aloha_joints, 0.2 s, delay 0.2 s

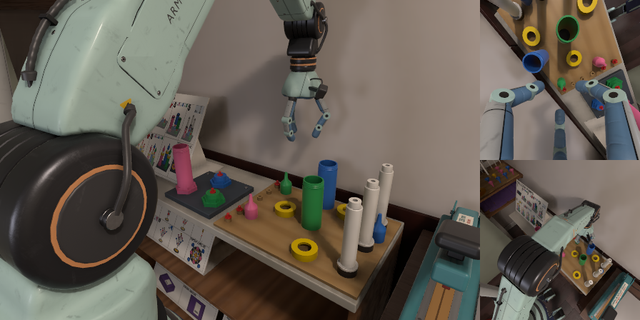R joints -23 30 84 -3 60 -105, 503 217 215, -1 0 -100, -64 77 1, 57, tips 0 -36 147, 32 18 147, -32 18 147. Torso joints 284. Base. Camera -22 -268 448, 52 75 -40, 81 -59 -5
[-0.403, 0.521, 1.459, -0.051, 1.052, -1.840, 0.40, 0.000, -0.036, 0.147, 0.032, 0.018, 0.147, -0.032, 0.018, 0.147, 0.284, 0.000, 0.000, 0.000]

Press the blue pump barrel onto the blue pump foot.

[-0.286, 0.601, 1.390, -0.036, 1.028, -1.950, 0.40, 0.000, -0.036, 0.147, 0.031, 0.018, 0.146, -0.032, 0.018, 0.146, 0.284, 0.000, 0.000, 0.000]
